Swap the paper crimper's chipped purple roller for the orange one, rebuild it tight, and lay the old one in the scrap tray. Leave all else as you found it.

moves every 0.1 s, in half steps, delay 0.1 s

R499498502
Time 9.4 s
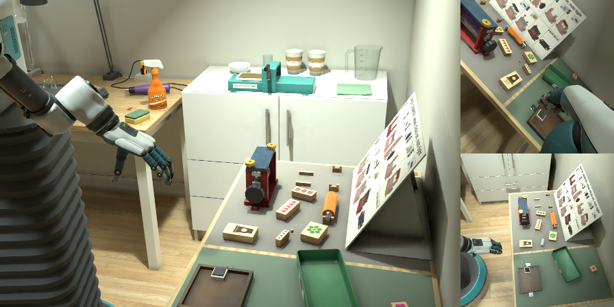C525 R444629505500600500600500499096t515488623i521606624m504606625r487607622l472604602e378527461

hold
Ri501500500r500489501l500498501
Ri502500500m501500500r500458494l502476507
Ri502500500m502500500r502437467l506446496
Rm502500500r503451448l507440468
Rl505463455
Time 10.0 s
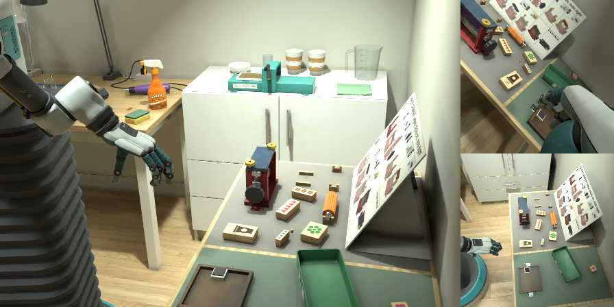C525 R444629505500600500600500499096t515488623i523605624m505606625r488561612l474575609e378527461

Rl501490466
Rl500500486
Rr500500498l500502495
Rr500501496l500501497 B502500504
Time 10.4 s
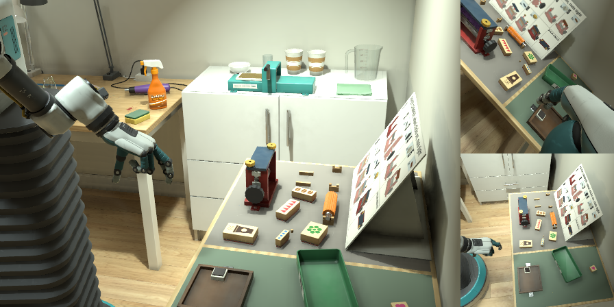C525 R444629505500600500600500499096t515488623i523606624m506606625r490540571l478538563e378527461

B509501516
Rr500500498 B518503532
Rr500500499 B526505547
B532507559
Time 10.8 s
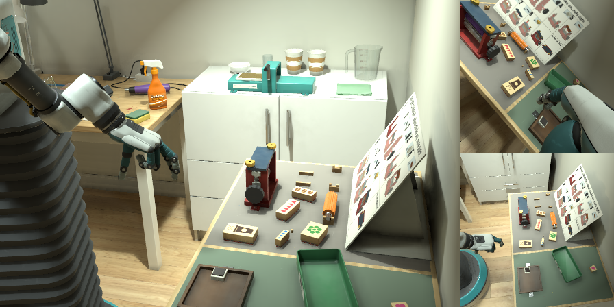C525 R449628510501600501600499503096t515488623i523606624m506606625r490540567l478539560e387527464

R508500507 B536508568
B539508573
B540508574
B537508568
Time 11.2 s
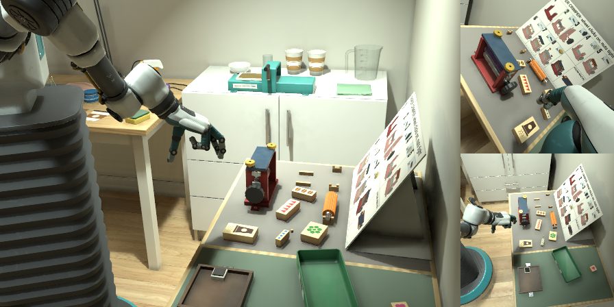C525 R476629536500600500597500522096t515488623i523606624m506606625r490540566l478539560e422527478

B532507561
B526505550
B519503535
B511502519
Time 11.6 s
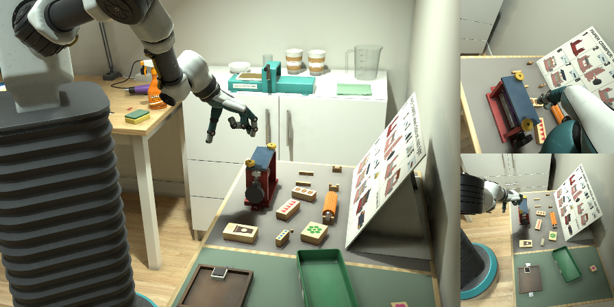C525 R495629564499600500592501539096t515488623i523606624m506606625r490540566l478539560e451527497

hold
hold
hold
hold
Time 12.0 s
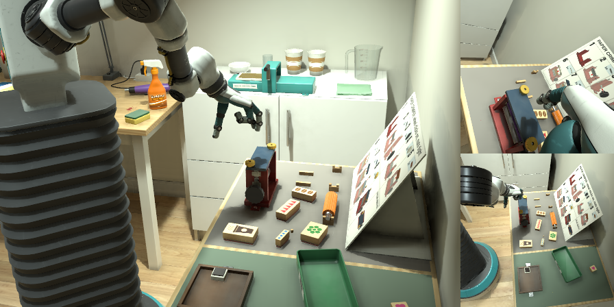C525 R497629569500600500591500542096t515488623i523606624m506606625r490540566l478539560e456527500

hold
hold
hold
hold
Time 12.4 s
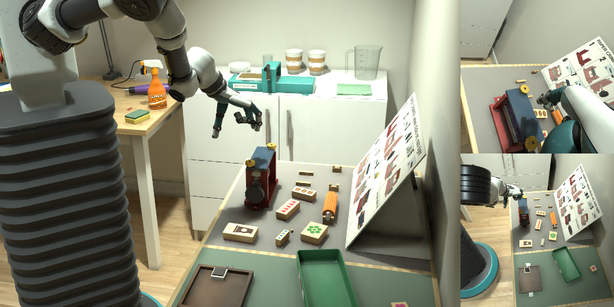C525 R497629569500600500591500542096t515488623i523606624m506606625r490540566l478539560e456527501

hold
hold
R499496502
R502494501501502498500
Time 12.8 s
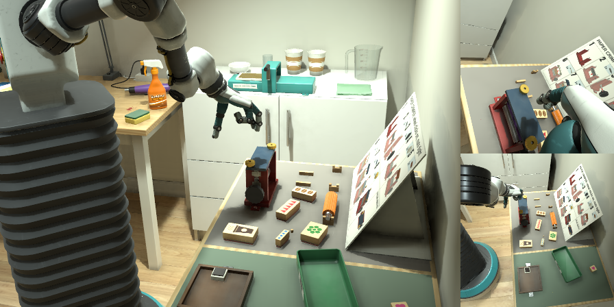C525 R497629569500600500591500542096t515488623i523606624m506606625r490540566l478539560e456527501

R505492499504506498500
R507490495506508497500
R508488493507510495500
R509486492508512493500
